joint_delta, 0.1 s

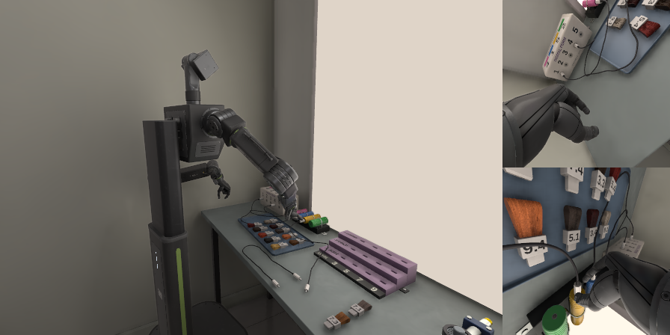R joints 17 55 -61 97 12 -19 -39, 470 -259 65, 74 -29 -61, 9 94 -34, 13, tips 12 22 104, 13 57 105, 6 38 54, -9 36 48, -19 35 44. L joints -26 18 -26 133 162 81 -170, 284 162 120, -11 33 -94, -95 24 20, 14, tips 13 -20 105, 13 -58 105, 6 -37 63, -9 -34 55, -18 -33 49. Torso joints 876. Base. Camera -474 -1055 574, 61 77 -19, 78 -63 -2

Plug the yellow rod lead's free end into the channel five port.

R362562615651409411610502t500498500i500502500m499499505r500498504l501498504 L499500500501499500500499t500500500i500500500m500500500r500500500l501500499 B500500500
